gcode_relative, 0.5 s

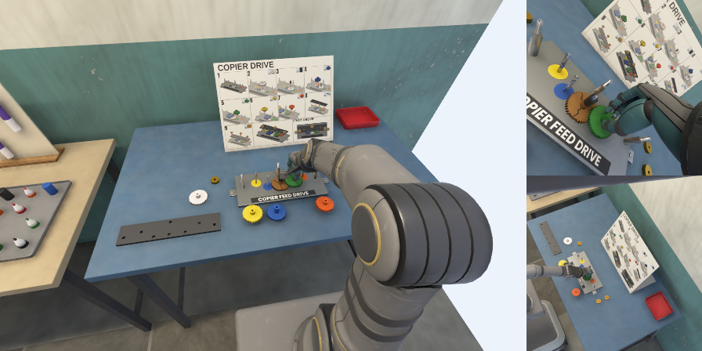R 493 -28 50, 5 -2 -100, 100 1 5, 10, tips 13 27 104, 20 50 106, 5 50 106. Base. Head -9 47. Camera 18 146 574, 68 -11 -73, -16 -99 0

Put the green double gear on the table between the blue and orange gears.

G91 G1 X-0.2 Y0.0 Z24.6 A0.0 B0.0 C0.0 S0.0
M100 (thumb) 0.1 7.1 -2.2
M100 (index) 0.1 -1.7 -1.1
M100 (middle) 0.1 -2.7 -2.2
